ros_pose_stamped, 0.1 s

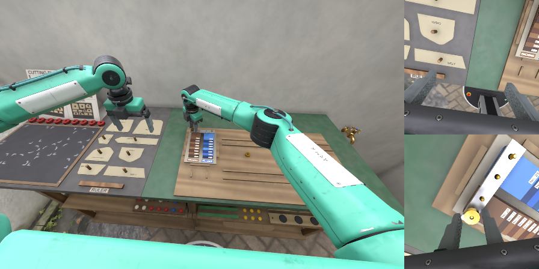R 711 99 893, 0 0 -100, -74 -67 0, 32. L 509 286 1073, 0 0 -100, 0 -100 0, 110. Base. Camera 137 9 1449, 69 5 -72, 7 -100 0
right_pose: {position: {x: 0.7111, y: 0.0992, z: 0.8933}, orientation: {x: 0.914, y: -0.405, z: 0.000, w: 0.001}}
right_gripper: {position: 0.0323}
left_pose: {position: {x: 0.5090, y: 0.2862, z: 1.0728}, orientation: {x: 1.000, y: 0.000, z: -0.001, w: 0.000}}
left_gripper: {position: 0.1100}
base: {forward: 0.0000, left: 0.0000, turn_left: 0.000}

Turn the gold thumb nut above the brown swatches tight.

right_pose: {position: {x: 0.7106, y: 0.0993, z: 0.8932}, orientation: {x: 0.982, y: -0.187, z: 0.004, w: 0.000}}
left_pose: {position: {x: 0.5088, y: 0.2862, z: 1.0730}, orientation: {x: 1.000, y: 0.000, z: -0.001, w: 0.000}}
base: {forward: 0.0002, left: 0.0002, turn_left: 0.000}
